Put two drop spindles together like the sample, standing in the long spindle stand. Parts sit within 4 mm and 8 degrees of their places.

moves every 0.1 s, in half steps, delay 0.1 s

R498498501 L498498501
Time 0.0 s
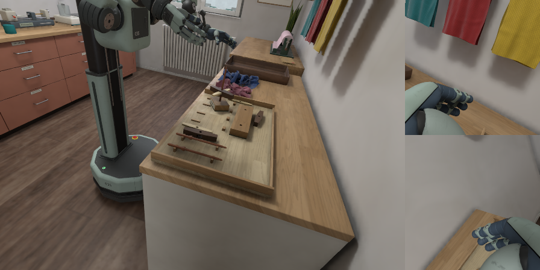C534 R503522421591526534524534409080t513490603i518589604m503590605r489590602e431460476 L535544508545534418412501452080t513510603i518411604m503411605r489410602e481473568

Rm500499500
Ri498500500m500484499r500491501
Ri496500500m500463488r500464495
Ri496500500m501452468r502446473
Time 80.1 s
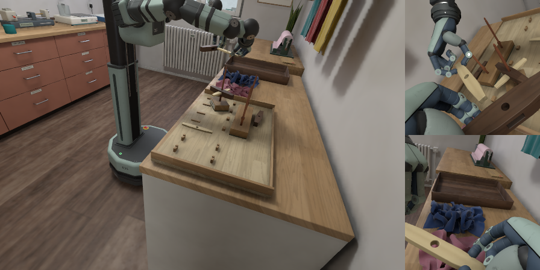C534 R544556490460581544574500568006t515525590i515550592m506538553r492536547e474512465 L526552521483597483432500573018t512477605i518446606m504447605r491464547e476464587

R495498503500500500500 B512501418
B512502419
B512502419
B511502421
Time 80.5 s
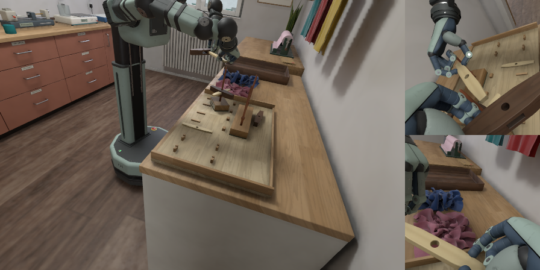C534 R526556459472581552588500548006t515525590i515550592m506538553r492536547e453512453 L516552494479597488452500588018t512477605i518446606m504447605r491464547e485464570

B511501425
B510501428
B510501434
B509502439
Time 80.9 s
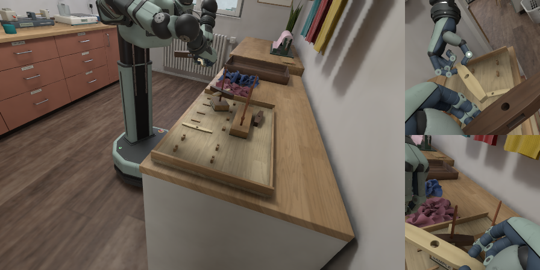C534 R501556433486581557597500524006t515525590i515550592m506538553r492536547e426512445 L500552469477597494476500597018t512477605i518446606m504447605r491464547e489464549

B508502444
B507501452
Lm500512495 B506501459
B504501468
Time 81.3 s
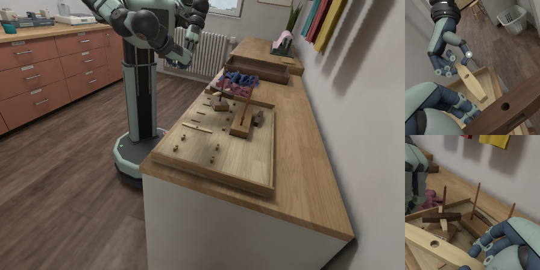C534 R484556422494581559600500510006t515525590i515550592m506538553r492536547e414511445 L489552457476597497491500600018t512477605i518446606m504447605r491464547e489464540

B503501476
B502500485
L502498504 B501500493
hold
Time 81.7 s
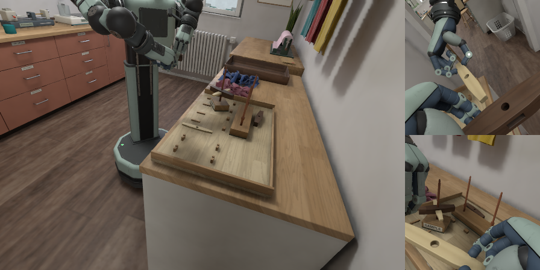C534 R474555417499581559600500502006t515525590i515550592m506538553r492536547e406511445 L481552452476597499498500600018t512477605i518446606m504447605r491464547e489464534

hold
R499498512496504502500
R494500519494508501500
R491498522493512499500
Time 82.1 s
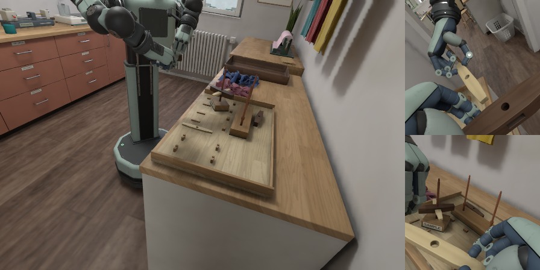C534 R474556417499581558600501501006t515525590i515550592m506538553r492536547e405510445 L481552452476597499499500600018t512477605i518446606m504447605r491464547e489464534

R491500522494512501500
hold
R499500507498502501500
R501500502
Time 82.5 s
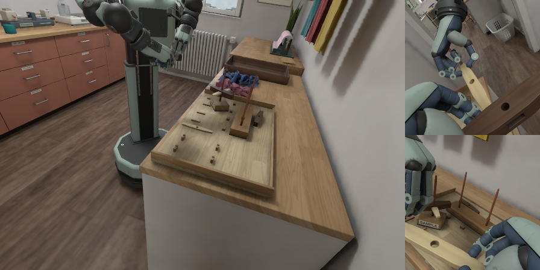C534 R473556421503584555600501494006t515525590i515550592m506538553r492536547e401500448 L481552452476597499499500600018t512477605i518446606m504447605r491464547e489464534

Rt500509496i502490493r500501499
R500498504
R501498511498500501500
R502498513496500502500 Lt503470487i499517493
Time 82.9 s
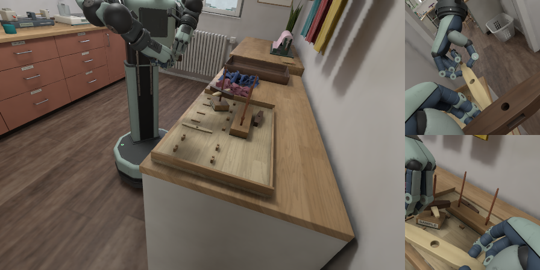C534 R473556420503584555600501493006t515525590i515550592m506538553r492536547e401500448 L481552452476597499499500600018t512477605i518446606m504447605r491464547e489464534

R503498514
R503500514
R501500511
Lt507469488i498514495
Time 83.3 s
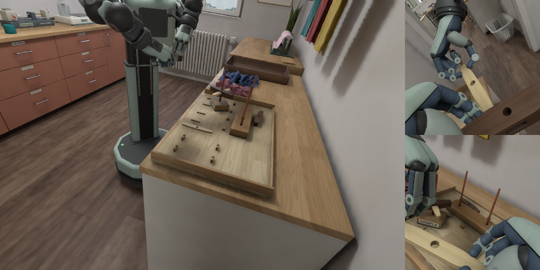C534 R473556422502584554600501493006t514525590i515550591m506538553r492537547e401498449 L481552452476597500499500600018t508478604i519448605m505446605r491464547e489464534

hold
hold
R491498509497510504500 Lt509469488
R480496510496520504500
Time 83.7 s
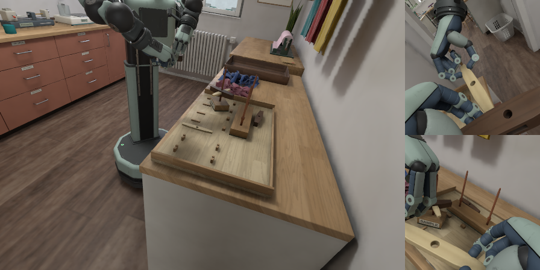C534 R473556422503584554600502492006t514525590i515550591m506538553r492537547e400496450 L481552452476597500499500600018t508478604i519448605m505446605r491464547e489464534

R476496510496524504500
R476496510496524504500 Lt510469487
R486498507495514503500
R496500506498504501500
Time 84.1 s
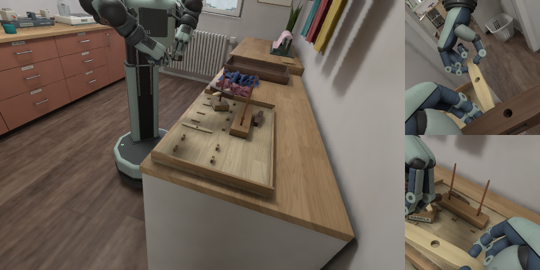C534 R469555423508586550597504477006t514525590i515550591m506538553r492537547e396488453 L481552452476597500499500600018t509478604i519448605m505447605r491464547e489464534

hold
hold
R504498507498498501500
R504496509497496499500 Lt510469487
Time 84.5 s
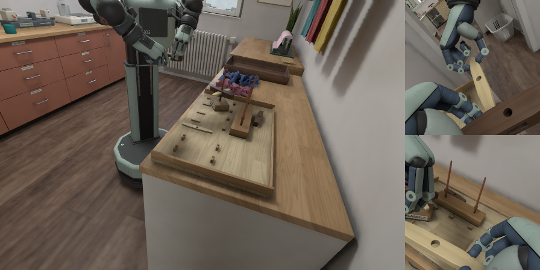C534 R469556423509586550597504475006t514525590i515550591m506538553r492537547e395487454 L481552452476597500499500600018t509478604i519448605m505447605r491464547e489464534

R506496513496496497500
R508498516
R508500516
R505500515500498500500
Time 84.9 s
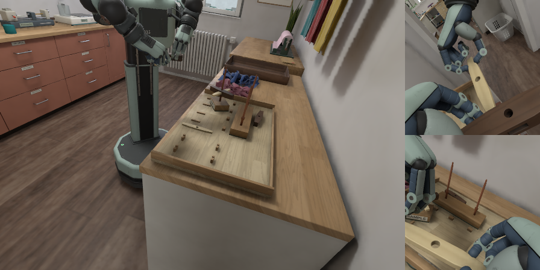C534 R469555423509587548597503476006t513525590i515551591m506538553r492537547e396487455 L481552452476597500499500600018t509479604i519449605m505447605r491464547e489464534

R503500514 Lt511467487
hold
hold
hold
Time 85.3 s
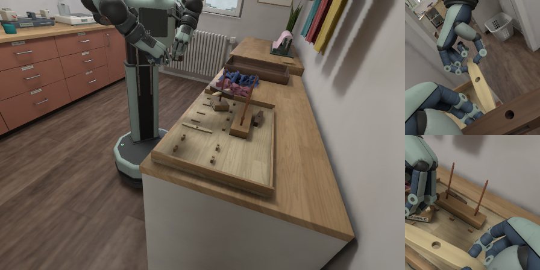C534 R470555424509587548597503476006t512525590i515551591m506538553r492537547e396486455 L481552452476597500499500600018t509480605i519450605m505448605r491464547e489464534

R499504512501502497500 Lt512466486
R495506513501506497500
R497504513501504497500
Rt504508497i502489495
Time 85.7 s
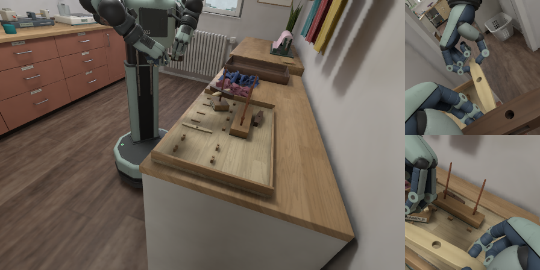C534 R469556424512587548596502473006t512525590i515551591m506538553r492537547e395486455 L481552452476597500499500600018t509480605i519450605m505448605r491464547e489464534

Lt513466486
R504500512
hold
R503500514
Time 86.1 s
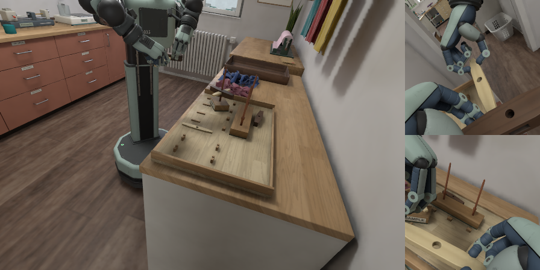C534 R469556424512587548596501473006t513525590i515551592m506538553r492537547e394486455 L481552452476597500499500600018t510480605i519450605m505448605r491464547e489464534

R504500516499498503500
R506500517
R508500521497498504500
R509502522
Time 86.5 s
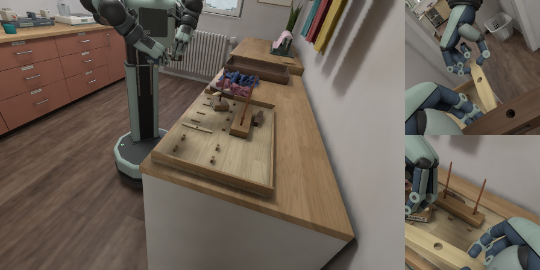C534 R469556425511587547596502473007t513525590i515551592m506538553r492537547e395485455 L481552453476597500499499600018t511480605i519450605m505448605r491464547e489464534

R506502521
R504500521
R504500521
R504500518
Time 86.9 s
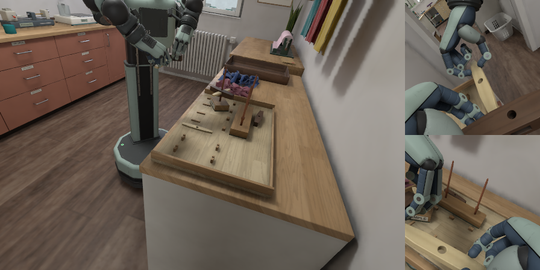C534 R470556427511588547596503473007t512524591i515551592m506538553r492537547e395484457 L481552453476597501499499600018t511480605i519450605m505448605r491464547e489464534

Rt504510495
hold
Lt513465485i498511495m500510495
R504500513
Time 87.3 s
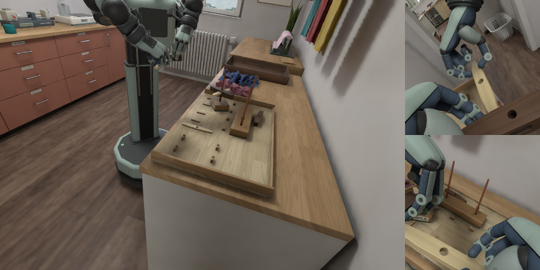C534 R470556427510588547596503473008t512524591i515552592m506538553r492537547e395484457 L481552453476597501499499600018t511480605i519450605m505448605r491464547e489464534

R506500521501498497500
R507502532
R507502541502498495500
R510504547502498495500 Lt507466486i500511496
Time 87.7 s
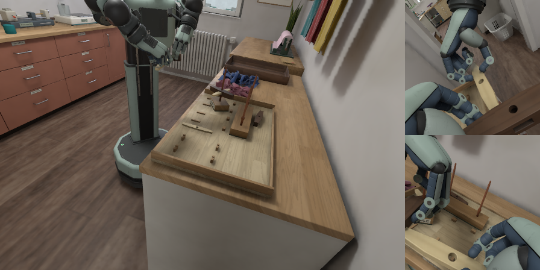C534 R471557430512588547596501474008t512524591i515552593m506538553r492537547e395483457 L481552452476597500500500600018t516480605i518450605m505449604r491464547e489464534

R509504549504498494500t505510496
R509504549504498494500
R510504551503496492500
R509504545501498493500t501507497i501494497 Lt502468486i497515494
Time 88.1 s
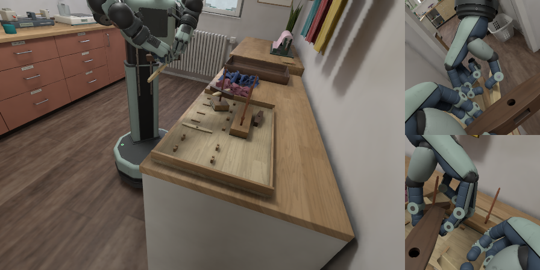C534 R473558439516586549597497475000t516531588i516543588m506538553r492537547e394481458 L481552452476597500499500600016t521477604i520446606m505449604r491464547e489464534

R507500537502500495500t499505499i500497500 Lt497470487i497518493
R504500527t498497503i499502504m499499510r500497509 Lt495471488i498519493
Rt499499503i500500503
Rt500502502 Lt497471487i499518493
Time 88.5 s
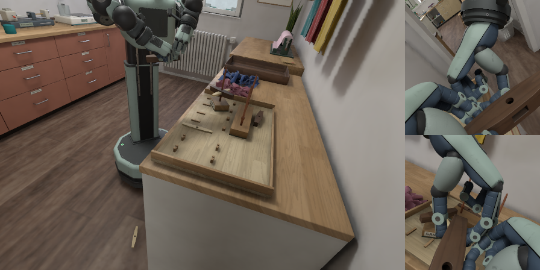C534 R474558445518585550597494475000t514532589i516543590m505536557r492534550e393480460 L481552452476597500499500600016t519476605i519446606m505448604r491464547e489464534

Rt500505501
Rt500505500i500499500
Rt501503498i501496498m500500499 Lt497470487i497517494m500510496
R500498504t501502498m500500498r500500498 L500498504
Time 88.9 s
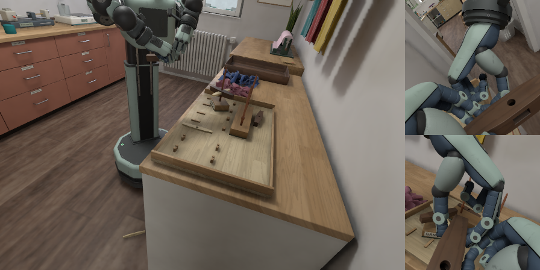C534 R474558445518585550597494475000t514534591i516544592m505536562r492534555e393480460 L481552452476597499499500600017t518477605i521446605m505448604r491464547e489464534

Rm500500497
Ri500497498r500500497
R502498504m500500498
R500500496m500500498r500501498 Lt498470487
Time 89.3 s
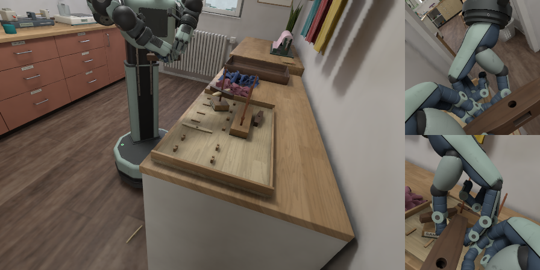C534 R474558445518585550597494475000t515534591i517542591m505536560r492534553e393480460 L481552452476597499498501600017t516477605i521447606m506447605r491464547e489464534

R496502484i500498499
R493504463t500500499i500501500m501500500r500501500 L499500503
R491506446i500502500m500500502r500499502 L502500504
R492512435500504500500t500496500i499507500m500500504r500499504 L512502512500498500500i497516494m499514494
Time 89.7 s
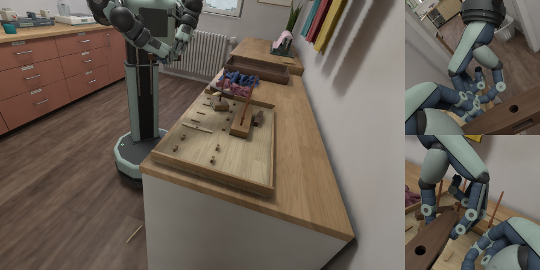C534 R473559437518585550597494475000t514533590i516544592m505536559r492534552e393484457 L481552452476597499499501600017t513476604i521447606m506445605r491464547e489464534

R495516436500510500500t500499500i499504500 L529508523500494500500
R505522455500520500500t500496500i499506500 L553514543500490500500
R513528476502532499500t500498500i499502500m500500501 L572518560500486500500
R516530492502536499500t500495500i499505500 L581522569500484500500
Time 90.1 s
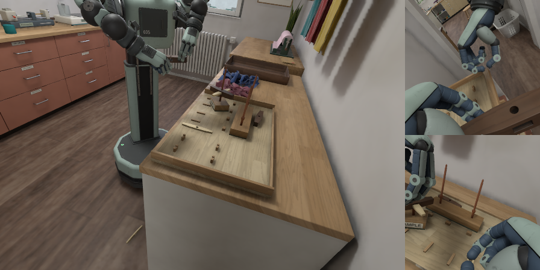C534 R473565426525584548592495461000t514530590i515550591m505536562r492534556e394489453 L492555460476597498492500600017t512476604i520447606m507445605r491464547e493463538

R515528499500536500500t500498500i500502500 L582524566500484500500
R515530499500538500500t500495500i499505500 L580524563500484500500
R516530496502538499500t500498500i500502500 L580524563500484500500
R517530498502536499500t500495500i499504500 L579524566500484500500
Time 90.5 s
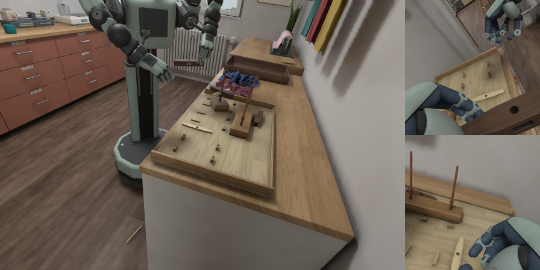C534 R477571425538583540577495437006t514526590i515554591m505536562r492534556e395488453 L509561473476597495480500598017t512476604i520447606m507445605r491464547e503462544

R515530499500536500500t500493501i499506500 L579522564500484500500
R515530499500538500500i499506500 L579522566500484500500
R516528501501536497500t500496500 L581524565502484499500
R516528501501536497500 L579524566502484499500
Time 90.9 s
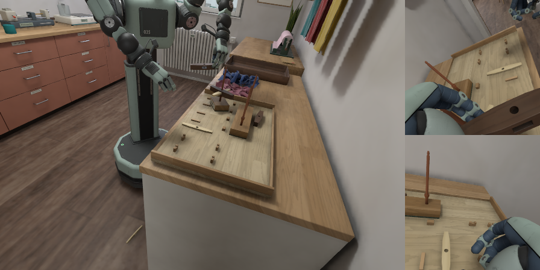C534 R481577424547583530560496420015t514520591i514559592m505536562r492534556e399489453 L525566485477597492469500595017t512476604i520447606m507445605r491464547e512463550

R515530499502536499500 L579524564499484498500
R517530498502536499500 L579522564499482498500
R517530498502536499500 L579522564500484500500
R515528499500536500500 L579522564500484500500
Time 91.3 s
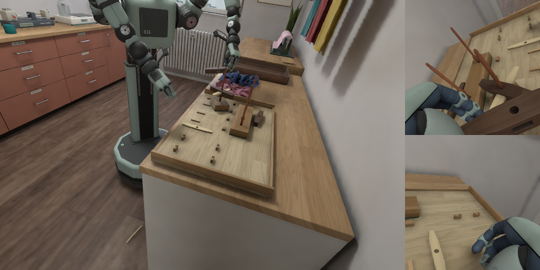C534 R485584423554582518536497407016t514519590i514560592m505536562r492534556e406491453 L542571498478597489457500591017t512476604i520447606m507445605r491464547e522466558

R517528498500538500500 L579524564502484499500t504471487m498515493
R517528498502538499500 L577522565502484499500
R517530498502536499500 L573522562500484500500
R517530498502536499500 L562518552499486498500
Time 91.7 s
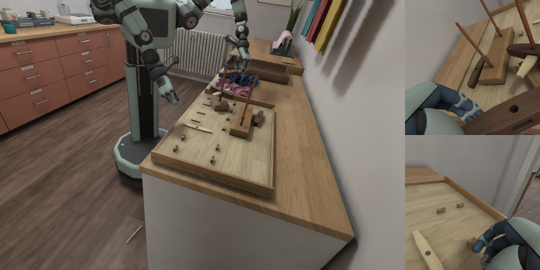C534 R489591422557582503509498400016t514519590i514560592m505536562r492534556e417495455 L560577512479597487447500585017t513476604i520447606m506446605r491464547e531471566

R517530498502536499500 L544512539501490497500e518516500
R516528496502536499500 L523504520e507508487
R514528497502536499500 L504500504500498500500e502504490
R513524498502530499500
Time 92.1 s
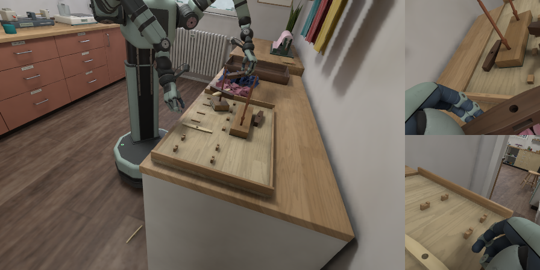C534 R493597420556582489482499402016t514519590i514560592m505536562r492534556e430502457 L568580518481597486442500582017t513476604i520447606m506446605r491464547e535475568

R509516500500522500500
R503508501500514500500
hold
hold
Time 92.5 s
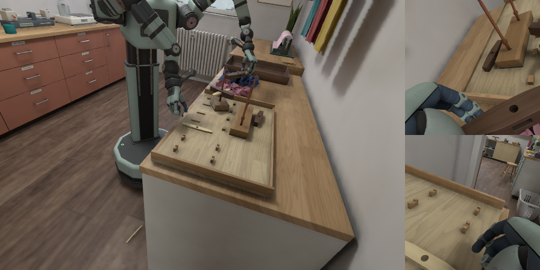C534 R495600420554582482468500405016t514519590i514560592m505536562r492534556e437509460 L568580518480597486442500581017t513476604i520447606m506446605r491464547e534475568

hold
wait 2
R496498497 L496498500
L496496500
R495498498 L496496500
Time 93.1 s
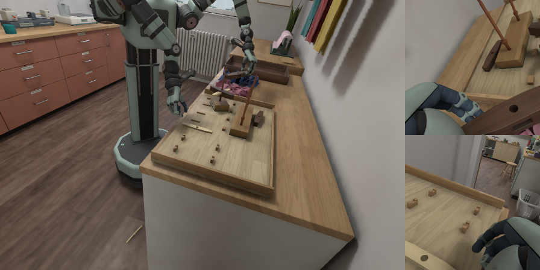C534 R495601420554582482468500405016t514519590i514560592m505536562r492534556e437509460 L568580518480597486442500581017t513476604i520447606m506446605r491464547e534475568

hold
hold
R504510500
R510522497
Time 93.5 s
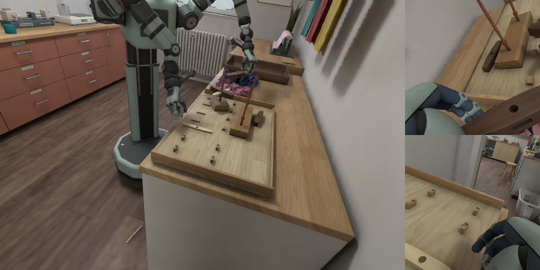C534 R494601419554582482468500405016t514519590i514560592m505536562r492534556e437509460 L568579518480597486442500581017t513476604i520447606m506446605r491464547e534475568

R512532496499500498500
R512538496
R508536498
R502528499
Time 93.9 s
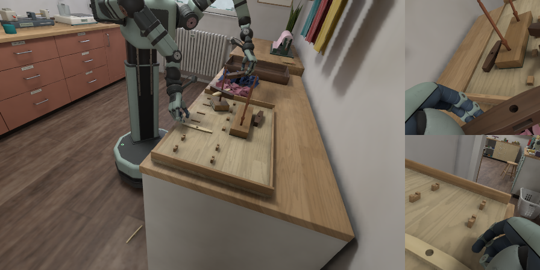C534 R497607419554582481468500405016t514519590i514560592m505536562r492534556e440516460 L568579518480597486442500581017t513476604i520447606m506446605r491464547e534475568

R498516501
R496510502
hold
hold
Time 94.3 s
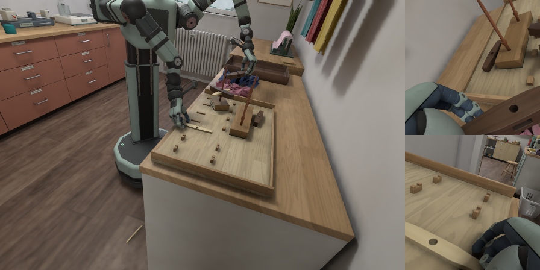C534 R498612418554582481468499405016t514519590i514560591m505536562r492534556e441520461 L568579518480597486442500581017t513476604i520447606m506446605r491464547e534475568

Rt500502500i500498500
Rt500505500i500495500
hold
Ri501495500
Ri501495500
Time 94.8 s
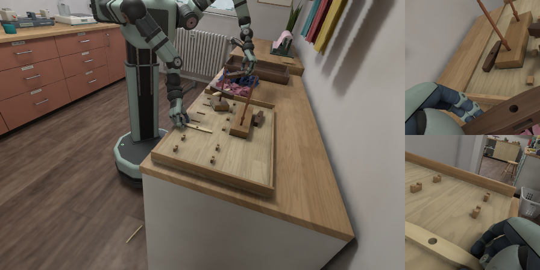C534 R498612418554582481468500405011t515523590i514556592m505536562r492534556e441520461 L568579518480597486442500581017t513476604i520447606m506446605r491464547e534475568

Rt500501500i501495500
Rt500502500i500495500
Rt500503500i500495500
Rt500501500i500499500 Lt502471488
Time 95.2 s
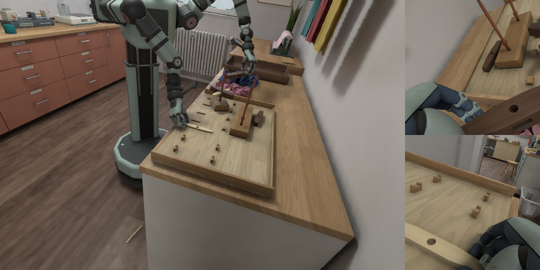C534 R498612418554582481468500405006t515525590i515551592m505536562r492534556e441520461 L568579518480597486442500581017t513476604i520447606m506446605r491464547e534475568

Rt500502499i501497498m500500499r500500499
Rt500506497i501494496m500500498r500500497
Rm500500497
Rt500504498i501495498m500500497
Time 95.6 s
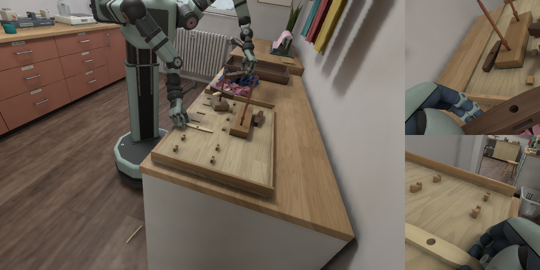C534 R498612418554582481468500405005t515526590i515550591m505536561r492534554e441520460 L568579518480597486442500581017t513477605i520447606m506446605r491464547e534475568

Rt500504499m500500497r500500498
Rm500500497r500500498
Rr500500498
Rm500500497r500500498
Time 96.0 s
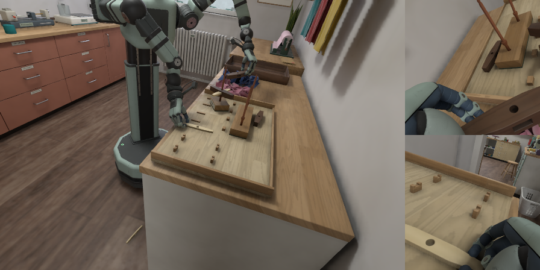C534 R498612418554582481468500405005t515526590i516550592m505536557r492534551e441520461 L568579518480597486442500581017t513477605i520447606m506446605r491464547e534475568

R498498501 L497496499
R498492501 L492490488500506500500
R498482501m500501499r500501498 L488482475500512500500
R496458500 L480476461499516503500
R496438502500496500500 L478470451499520503500
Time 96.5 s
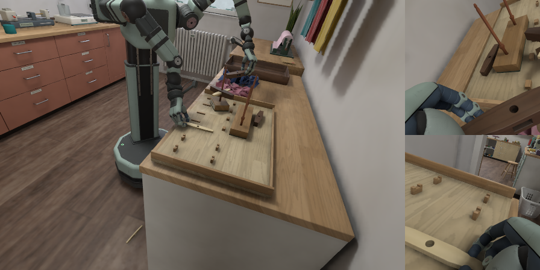C534 R498610418554582481468500405005t515526590i516550592m505537554r492534549e440516460 L566577514479597487447500585017t513477605i520447606m506446605r491464547e533474566

R502428504500484500500 L476466447499522503500
R507428505500472500500i500496498m500500499r500501499 L476466447500522504500
R510434506500464500500 L475466445498522505500
R513442507500462500500 L475466445497522504500
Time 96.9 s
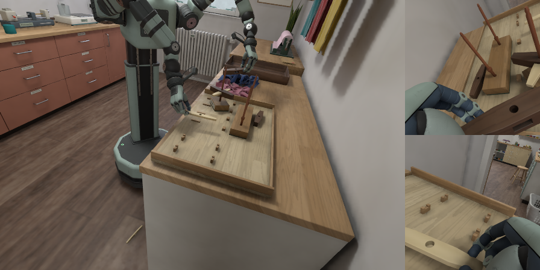C534 R499596419556582487479500402005t514526590i515550592m505537554r492535548e435506460 L562571504475596490459499591017t513477605i520447606m506446605r491464547e531473562

R513444507500462500500i501495498 L476466447499522503500
R513444507502462499500t501504498i501496498 L477466449499522503500
R513442507502460499500i501495498 L476466447497522504500
R513442507500460500500i501496498 L473466446497522504500
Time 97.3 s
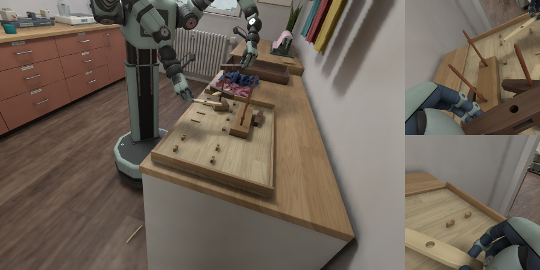C534 R503584421558582504507500400005t514526590i515550592m505537553r492536547e426495459 L558564492471596493475499597017t513477605i520447606m506446605r491464547e530473558

R513444507500462500500 L474466448499524503500
R514444506502462499500 L476466447499522503500
R514444506502462499500 L476468447499522503500
R513442507501462497500 L476468447499522503500
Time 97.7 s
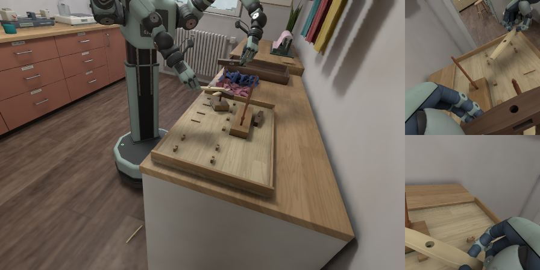C534 R506570423553581523540500408005t515526590i516550592m505537553r492536547e417489458 L552556479468595498494500600017t513477605i520447606m506446605r491464547e531475551

R513444509499462498500 L476468447497522504500
R515444508500462500500 L476466447497522504500
R516444510502462499500 L476466447499522503500
R516444510502462499500 L474468448499522503500
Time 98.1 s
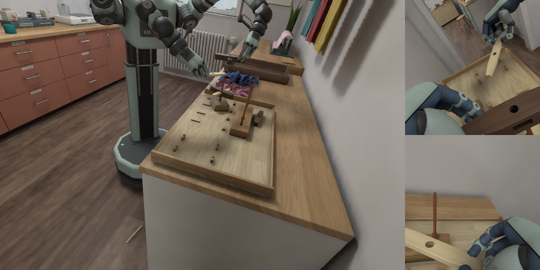C534 R509560425546581536562500421005t515526590i516550592m505537553r492536547e415488458 L548550469466594502509501600017t513477605i520447606m506446605r491464547e532478546

R516442510502462499500 L474468448497522504500
R516444510502462499500 L477468449497522504500
R513456507500468500500 L481472458499518503500
R508466507500476500500 L485480470499514503500
